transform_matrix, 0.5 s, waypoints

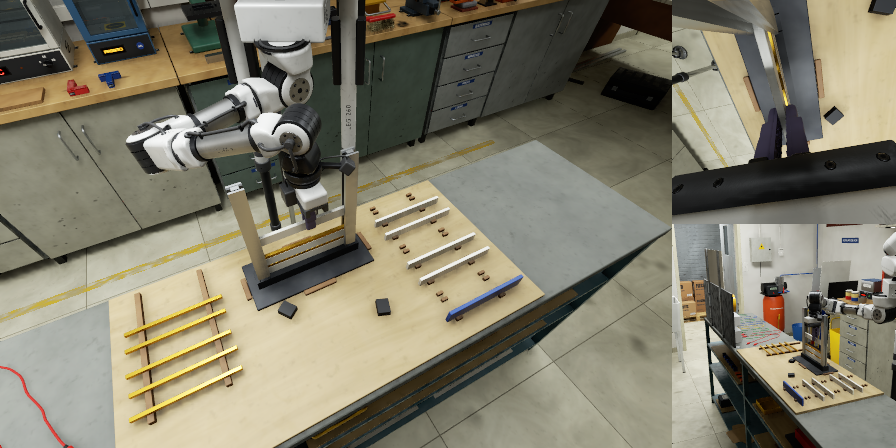R 606 87 167, 0 0 -100, 87 50 0, 7. Base. Camera 1069 180 695, -66 -5 -75, -6 100 -2
matrix: -0.498 0.867 0.000 0.606 0.867 0.498 0.004 0.087 0.004 0.002 -1.000 0.167; gripper: 0.007
base: 0.000 0.000 0.000

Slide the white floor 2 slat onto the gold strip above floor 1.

matrix: -0.498 0.867 0.002 0.606 0.867 0.498 0.005 0.087 0.003 0.004 -1.000 0.127; gripper: 0.020
